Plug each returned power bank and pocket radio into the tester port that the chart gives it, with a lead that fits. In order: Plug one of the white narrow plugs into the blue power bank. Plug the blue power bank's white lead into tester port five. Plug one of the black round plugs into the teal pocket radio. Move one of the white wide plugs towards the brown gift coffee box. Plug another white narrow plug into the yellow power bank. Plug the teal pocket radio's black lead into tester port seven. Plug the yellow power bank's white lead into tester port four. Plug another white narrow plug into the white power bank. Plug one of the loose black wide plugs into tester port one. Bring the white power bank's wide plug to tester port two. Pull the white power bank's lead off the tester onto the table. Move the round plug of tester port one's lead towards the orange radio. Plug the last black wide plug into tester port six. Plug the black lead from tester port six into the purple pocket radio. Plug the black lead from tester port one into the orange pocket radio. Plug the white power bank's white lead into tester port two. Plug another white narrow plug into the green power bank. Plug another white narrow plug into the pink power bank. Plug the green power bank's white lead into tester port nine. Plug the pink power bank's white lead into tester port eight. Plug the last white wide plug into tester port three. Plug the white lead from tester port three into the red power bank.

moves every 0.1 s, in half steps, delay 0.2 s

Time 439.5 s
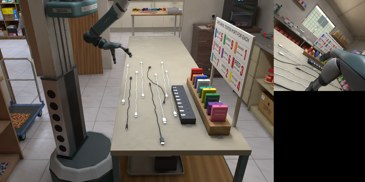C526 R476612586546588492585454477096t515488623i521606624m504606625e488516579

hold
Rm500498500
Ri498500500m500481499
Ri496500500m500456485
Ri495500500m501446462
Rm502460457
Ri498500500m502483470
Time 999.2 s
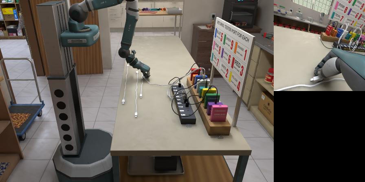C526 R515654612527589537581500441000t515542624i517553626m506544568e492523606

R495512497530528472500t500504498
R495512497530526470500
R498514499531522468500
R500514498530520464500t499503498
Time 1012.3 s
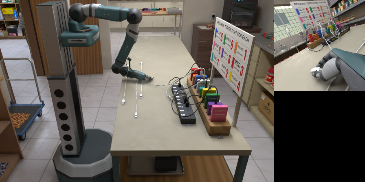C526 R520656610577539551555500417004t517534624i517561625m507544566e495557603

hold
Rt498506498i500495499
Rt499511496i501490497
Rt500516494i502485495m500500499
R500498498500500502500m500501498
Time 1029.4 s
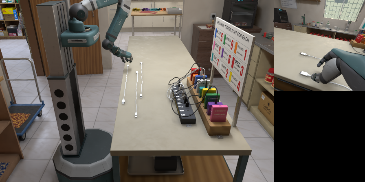C526 R479644661506584554599500489016t515525625i516568625m506544574e482522652

hold
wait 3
R500514516500494500500t500504499i500497499
R500530531498488499500t500510497i500491498m500500498
R501538537496486499500t500504499i500497500m500500499
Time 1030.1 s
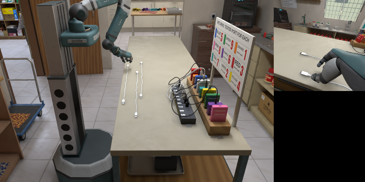C526 R479644661505584554599500489015t515525625i516568625m506544574e481523653

R502536534496488501500t501509498i501493498m500500498
R500526527498492500500t500496501i500503501m500500501
R500518516498494500500t500502500i500497500m501500500
R499514513t499495501i499504501m500500502
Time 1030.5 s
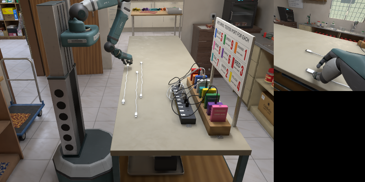C526 R480652669501585552600500499003t516534623i516561624m506544573e479528658

R500512510500498500500m500500501
hold
hold
Rt500498501
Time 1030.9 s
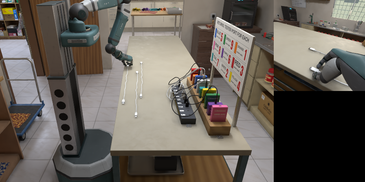C526 R480655671499586552600500501008t516530624i516564625m506544574e479529660

Rt499498501
Rt500503501i500497501
R500502500t500504500
Rt499505500i500495500
Rt499505500i500493500
Rt499504500i500493500
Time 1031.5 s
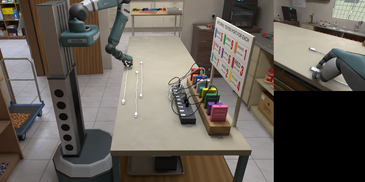C526 R480654671499586552600500501005t516533624i516562626m506544574e479529660

Rt499505500i501493500
Rt500504499i501495498
Rt500506498i501493497m500500497
hold
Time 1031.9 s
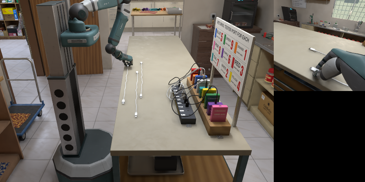C526 R480654671499586552600500501001t516535625i516559627m506544574e479529660

Ri501494498m500500497
Rm500500497
hold
R500502500502502500500m500500497
R498504499516512498500
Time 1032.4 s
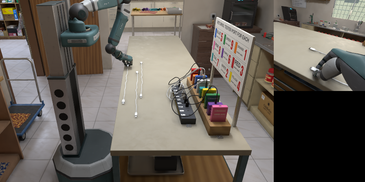C526 R480654671499586552600500501001t516535625i516558626m506544570e479529660

R497508497533522498500
R497510495540526496500
R499512494542524496500
R497512495544520493500m500500498
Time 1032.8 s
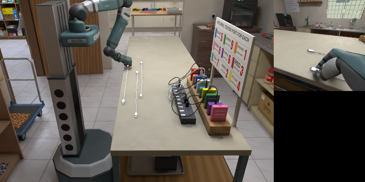C526 R479655671508574567599500488001t516535625i516559626m506544568e480540661

R497514495545518491500
R497516495547516488500
R499516494543512489500
R499512496527506493500
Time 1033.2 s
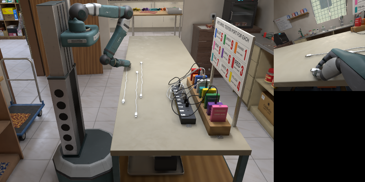C526 R479655671522547585597499475001t517535625i516558626m506544566e480560660

hold
hold
hold
hold
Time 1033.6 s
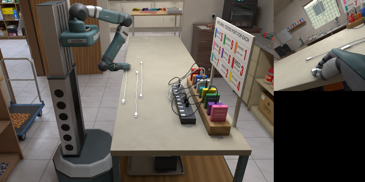C526 R479656671526536590596499472001t517535625i516558626m506544566e479567659

hold
hold
hold
hold
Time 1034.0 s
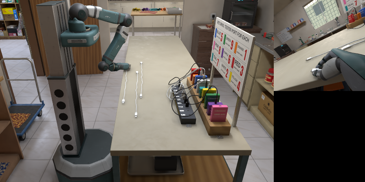C526 R479656671526536590596499472000t517536625i516557626m506544566e479567659

hold
hold
hold
hold
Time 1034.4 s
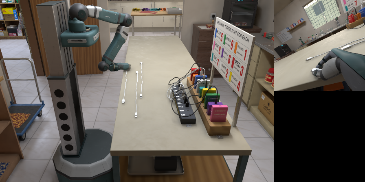C526 R479656671526536590596499472000t517536624i517557626m506544566e479567659

hold
hold
hold
hold
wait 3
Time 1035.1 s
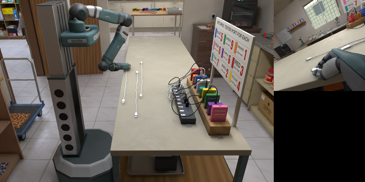C526 R479656671526536590596499472000t517536624i517557626m506544566e479567659

hold
R500502500m500500501
Rt498500499i500500499m500500502
R500502500500500502500t498495500i499505500m500498504
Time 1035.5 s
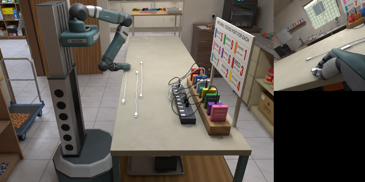C526 R479656671526536590596499472000t517536625i516557626m506544566e479567659

Rt498493500i499507500m500500507
Rt498493500i499507500m500500507
R500498500498500500500t498494500i499507500m500502505
R502484500490498502500t498495500i499506500m499501504
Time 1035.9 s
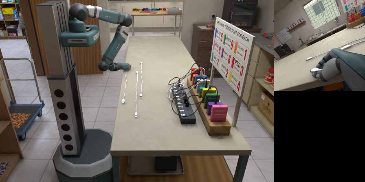C526 R479656671526536590596500472007t517530624i516563625m507543572e479567659

R504466501485498506500t498497500i499502500m499501503
R507452496479498505500t500501500i500499500m500500501
R514444488475498506500i500498500m500500499
R533434473475504506500
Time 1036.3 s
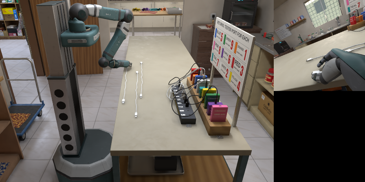C526 R480650670524546586596500474014t515526624i515567625m506544576e481555660

R549426459475510506500
R559424454475510506500
R566426457475510506500
R573430463477508508500
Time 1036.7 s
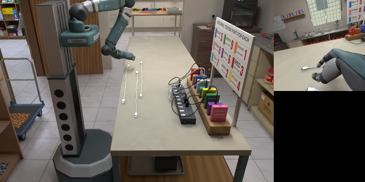C526 R489635662526563574595499468012t515528624i515566625m506544575e484527649

R578434466477506508500
R573434461478506510500
R561436456480506509500
R543444458484504508500
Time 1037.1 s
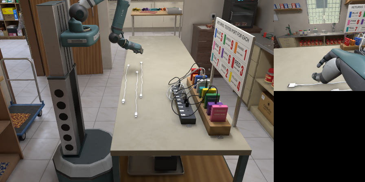C526 R505621654525576561593499463012t515528624i515566625m506544575e475497634

R528456464485502508500
R515474478
hold
hold
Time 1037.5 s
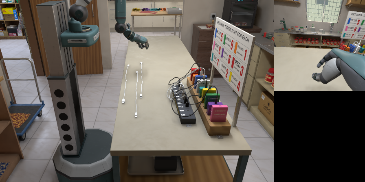C526 R511612647522582553592500462012t515528624i515566625m506544575e465483626

hold
hold
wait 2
R500502498
hold
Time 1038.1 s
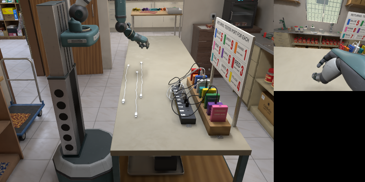C526 R512612647522582552592500462012t515528624i515566625m506544575e465483626

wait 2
B500500501
B499500506
B498500513
B497500520
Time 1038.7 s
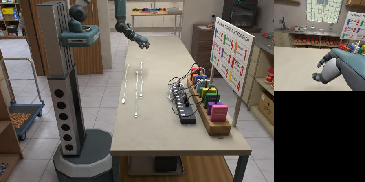C526 R511612647522582552592500462012t515528624i515566625m506544575e465483626

R499498502 B496500527
B495500534
B494500541
B492500547
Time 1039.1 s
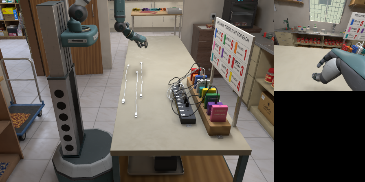C526 R507612655518582554595500468012t515528624i515566625m506544575e462483631

B491500552
R498500500 B491500557
B491499563
B490499567
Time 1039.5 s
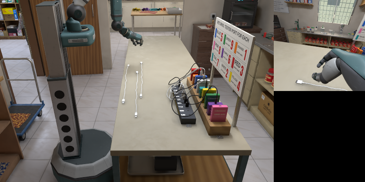C526 R497612670510582556598500482012t515528624i515566625m506544575e454483641

B489499571
B488499574
B488499578
R500500500 B487499581
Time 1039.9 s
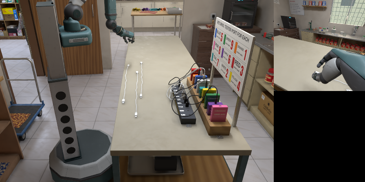C526 R478612689499582557600500503012t515528624i515566625m506544575e442483652

B487499582
B487499583
B487499585
B487499585
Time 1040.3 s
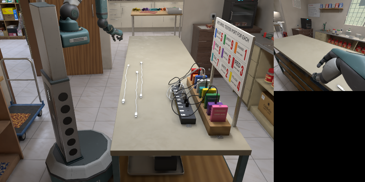C526 R451612706485582555596500527012t515528624i515566625m506544575e425483662

B487499585
B487499584
B487499582
B487499580
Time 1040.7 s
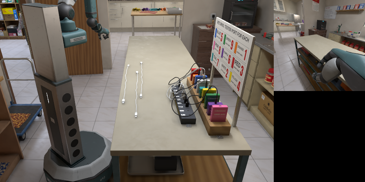C526 R420612717471582549586500551012t515528624i515566625m506544575e406483667

B488499578
B488499575
B489499570
B490499566
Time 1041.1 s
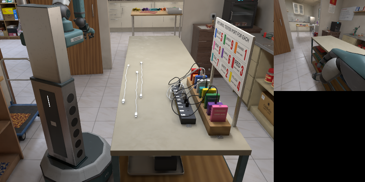C526 R389612719461582541572500570012t515528624i515566625m506544575e387483667

B490499562
B491499556
B492499551
B493499545
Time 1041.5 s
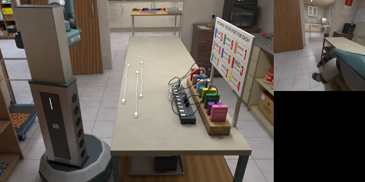C526 R363612715453582532557500582012t515528624i515566625m506544575e373483664

B494500540
B495500533
B496500527
R502500501 B497500520
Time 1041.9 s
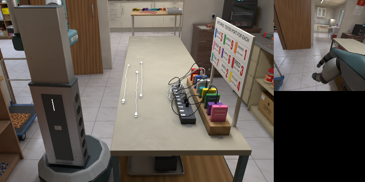C526 R347612710449582526545500589012t515528624i515566625m506544575e364483661

B498500513
hold
B498500501
B493500500
